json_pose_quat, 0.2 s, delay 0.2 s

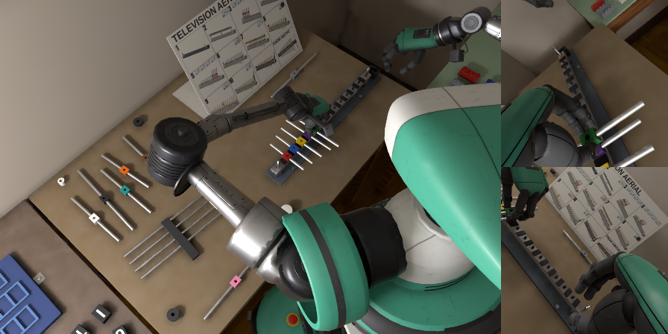R 505 -266 987, 5 7 -100, 62 78 8, 24, tips 15 28 124, 24 67 125, 6 66 125, -10 40 66, -21 39 60. L 455 -17 890, -1 -2 -100, -47 88 -2, 13, tips 15 -32 124, 24 -60 125, 6 -60 125, -10 -43 56, -22 -42 51. Base. Camera -100 360 1835, 46 -16 -87, -33 -95 0
{"right": {"position": [0.505, -0.266, 0.987], "rotation": [0.011, 0.332, 0.942, 0.041], "gripper": 0.024, "thumb": [0.015, 0.028, 0.124], "index": [0.024, 0.067, 0.125], "middle": [0.006, 0.066, 0.125], "ring": [-0.010, 0.040, 0.066], "little": [-0.021, 0.039, 0.060]}, "left": {"position": [0.455, -0.017, 0.890], "rotation": [0.005, 0.244, -0.970, 0.009], "gripper": 0.013, "thumb": [0.015, -0.032, 0.124], "index": [0.024, -0.060, 0.125], "middle": [0.006, -0.060, 0.125], "ring": [-0.010, -0.043, 0.056], "little": [-0.022, -0.042, 0.051]}, "base": [0.000, 0.000, 0.000]}

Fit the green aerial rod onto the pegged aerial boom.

{"right": {"position": [0.505, -0.270, 0.987], "rotation": [0.011, 0.330, 0.943, 0.039], "gripper": 0.023, "thumb": [0.015, 0.029, 0.124]}, "left": {"position": [0.476, -0.036, 0.878], "rotation": [-0.002, 0.257, -0.966, 0.014], "gripper": 0.000, "thumb": [0.017, -0.049, 0.119], "index": [0.023, -0.052, 0.122], "middle": [0.005, -0.051, 0.122], "ring": [-0.010, -0.044, 0.056], "little": [-0.021, -0.041, 0.052]}}
